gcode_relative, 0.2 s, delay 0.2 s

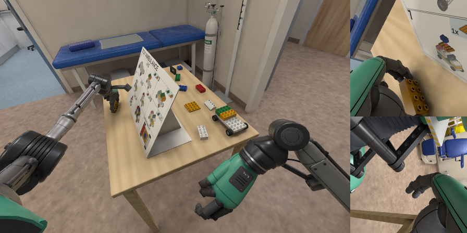R 331 20 88, 14 45 -88, -95 30 0, 76, tips 15 1 124, 24 92 125, 6 92 125, -10 40 66, -21 39 60. L 637 573 23, -11 22 -97, -90 -43 1, 61, tips 15 -7 124, 24 -83 125, 6 -83 125, -10 -41 66, -21 -39 60. Base. Head 20 32. Camera 174 31 490, 68 29 -68, 34 -94 -7

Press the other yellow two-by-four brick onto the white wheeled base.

T1 G91 G1 X0.0 Y0.0 Z0.0 A0.0 B0.0 C0.0 S76.0
T2 G91 G1 X0.2 Y0.0 Z0.5 A0.0 B0.0 C0.0 S43.6
T2 M100 (thumb) 1.1 -23.9 -3.0
T2 M100 (index) -1.1 10.3 -1.0
T2 M100 (middle) 0.0 9.4 -1.9
T2 M100 (ring) 0.1 0.3 -3.1
T2 M100 (little) -0.7 -0.5 -2.2
